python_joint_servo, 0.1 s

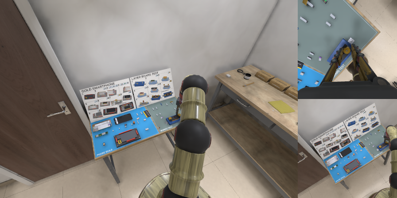R joints 54 44 28 65 0 42 -167, 439 -568 64, 1 -1 -100, -92 -38 0, 30. Torso joints 346. Camera 39 129 992, 54 -47 -70, -65 -76 0
arm.servo_j([0.948, 0.759, 0.494, 1.141, 0.000, 0.730, -2.913])
arm.gripper.move(0.030)
torso.move(0.346)

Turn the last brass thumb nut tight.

arm.servo_j([0.947, 0.758, 0.495, 1.142, 0.001, 0.728, -2.923])
arm.gripper.move(0.013)
